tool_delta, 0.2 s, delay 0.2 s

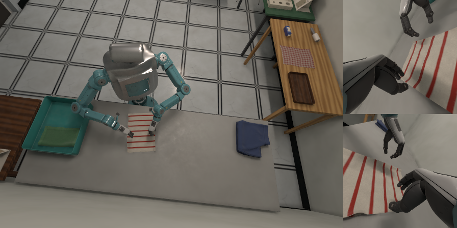R -274 1307 362, 12 99 -2, 85 -11 -52, 50, tips 15 15 124, 21 79 125, 4 80 125. L -72 1307 379, 8 98 -20, 46 14 88, 22, tips 15 -28 125, 21 -65 125, 4 -65 125. Base. Camera 2195, 6 92 38, 100 -6 0

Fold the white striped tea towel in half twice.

R531496502504498517496t500501500i500498501m500498500 L504543493494505474505t500503500i500497500m500497500
